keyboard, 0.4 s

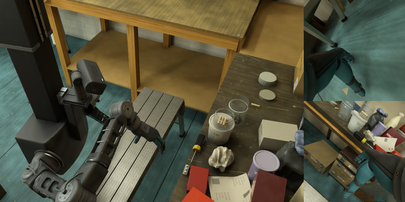R -13 988 744, 0 100 0, 97 0 -25, 96, tips 15 -12 123, 21 106 124, 4 106 125, -13 107 122. L -224 1807 1418, -20 97 12, -94 -15 -32, 96, tips 15 12 123, 21 -106 124, 4 -107 125, -12 -107 121. Base. Camera 1832, 0 70 71, 100 0 0

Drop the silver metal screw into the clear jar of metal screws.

L> a48 s8
